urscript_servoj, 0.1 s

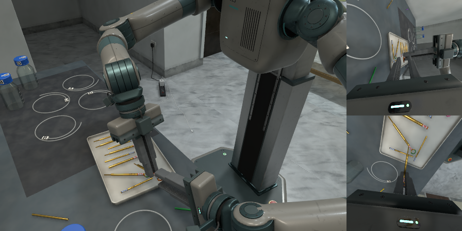R joints 76 -2 -80 79 -97 79 -26, 566 215 894, -8 33 -94, -97 -25 0, 6. L joints 29 66 -45 102 138 -47 7, 556 261 901, 24 -91 -33, 8 -33 94, 24. Torso joints 690. Base. Camera 736 648 1425, -38 -70 -61, -88 48 0
servoj([1.3276, -0.0305, -1.4035, 1.3797, -1.7012, 1.3771, -0.4533]) # right
rq_move(243) # right
servoj([0.5101, 1.1600, -0.7775, 1.7793, 2.4030, -0.8286, 0.1190]) # left
rq_move(208) # left
set_torso([0.690])
set_base([0.000, 0.000, 0.0000])

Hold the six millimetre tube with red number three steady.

servoj([1.3243, 0.0132, -1.4059, 1.4309, -1.7037, 1.3810, -0.4361]) # right
rq_move(255) # right
servoj([0.4975, 1.1773, -0.7631, 1.7766, 2.4218, -0.8429, 0.1041]) # left
set_base([0.000, 0.000, 0.0003])
